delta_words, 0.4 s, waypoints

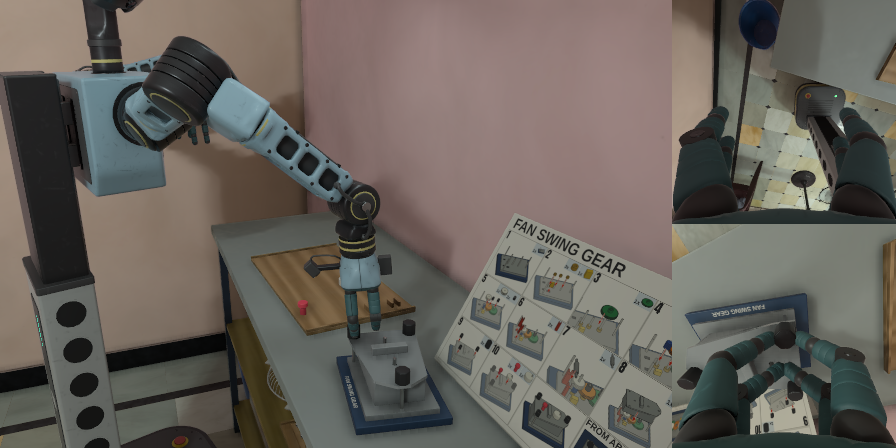R 42 459 841, 8 100 0, 0 0 100, 16, tips 19 -15 130, 19 17 131, -19 5 127, -19 -5 126. L -429 257 1627, 0 100 0, 57 0 -82, 112, tips 19 66 131, 19 -66 131, -19 -66 131, -19 66 131. Base. Camera 555, 0 31 95, 100 1 0

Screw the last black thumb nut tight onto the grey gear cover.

R left 10 up 1 near 15 cw 61 close 15t500523489i500467481m500479487r500520486 L away 1 tipaway 0 B500500500
